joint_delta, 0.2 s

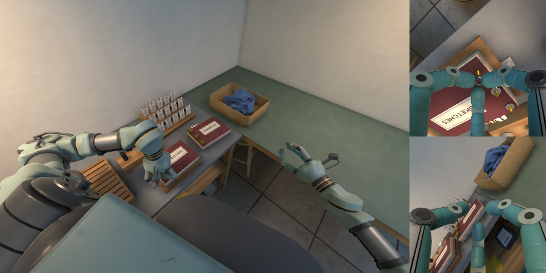R joints 31 38 -52 93 -28 12 -117, 587 -79 141, 64 77 -2, 6 -8 -99, 26, tips 0 -21 146, 18 10 146, -18 11 146. L joints 17 66 -33 141 -159 123 172, 279 318 80, 0 0 -100, -91 42 0, 11, tips 0 14 132, 11 -6 133, -12 -7 133. Torso joints 374. Base. Head 28 48. Camera 94 37 646, 59 31 -75, 46 -89 0

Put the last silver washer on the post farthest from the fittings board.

R500500500500500500500501t500499499i500500500m500500500 L499501501497502498498489t500498498i496502497m505503497 B500500500 E500500
